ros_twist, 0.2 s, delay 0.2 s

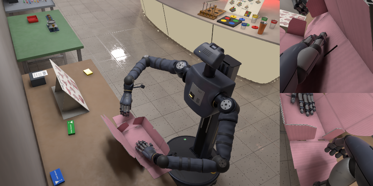R 503 -228 864, 4 13 -99, 63 77 13, 71, tips 15 4 125, 21 90 125, 4 90 125, -13 91 122, -28 92 108. L 534 97 757, 9 -31 -95, 0 95 -31, 30, tips 56 -103 74, 27 -144 97, 4 -154 102, -18 -145 97, -40 -121 88. Base. Camera 1040 853 2045, -38 -67 -64, -88 48 3

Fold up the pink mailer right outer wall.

right_twist: {linear: {x: -0.038, y: -0.037, z: 0.012}, angular: {x: 0.07, y: -0.08, z: 0.67}}
right_gripper: {position: 0.071}
right_thumb: {thumb_x: 0.000, thumb_y: 0.000, thumb_z: 0.000}
right_index: {index_x: 0.000, index_y: 0.000, index_z: 0.000}
right_middle: {middle_x: 0.000, middle_y: 0.000, middle_z: 0.000}
right_ring: {ring_x: 0.000, ring_y: 0.000, ring_z: 0.000}
right_little: {little_x: 0.000, little_y: 0.000, little_z: 0.000}
left_twist: {linear: {x: 0.000, y: 0.000, z: 0.000}, angular: {x: 0.00, y: 0.00, z: 0.00}}
left_gripper: {position: 0.015}
left_thumb: {thumb_x: 0.000, thumb_y: 0.000, thumb_z: 0.000}
left_index: {index_x: 0.000, index_y: 0.000, index_z: 0.000}
left_middle: {middle_x: 0.000, middle_y: 0.000, middle_z: 0.000}
left_ring: {ring_x: 0.000, ring_y: 0.000, ring_z: 0.000}
left_little: {little_x: 0.000, little_y: 0.000, little_z: 0.000}
cmd_vel: {linear: {x: 0.000, y: 0.000}, angular: {z: 0.00}}
